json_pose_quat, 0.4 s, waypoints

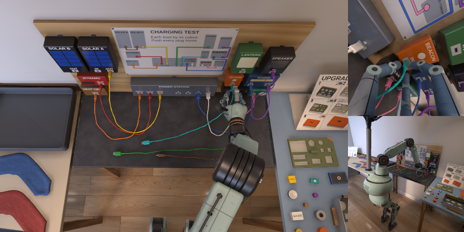R 671 -188 930, 97 4 -22, 15 -85 50, 24, tips 0 -21 147, 17 10 147, -17 10 147. Base. Camera 178 31 1877, 35 2 -94, 9 -100 1
{"arm": {"position": [0.671, -0.188, 0.930], "rotation": [0.152, 0.748, 0.223, 0.607], "gripper": 0.024, "thumb": [0.000, -0.021, 0.147], "index": [0.017, 0.010, 0.147], "middle": [-0.017, 0.010, 0.147]}, "base": [0.000, 0.000, 0.000]}

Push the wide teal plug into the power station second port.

{"arm": {"position": [0.665, -0.188, 0.932], "rotation": [0.151, 0.750, 0.217, 0.607], "gripper": 0.025, "index": [0.018, 0.011, 0.147], "middle": [-0.019, 0.011, 0.147]}, "base": [-0.001, 0.000, 0.000]}
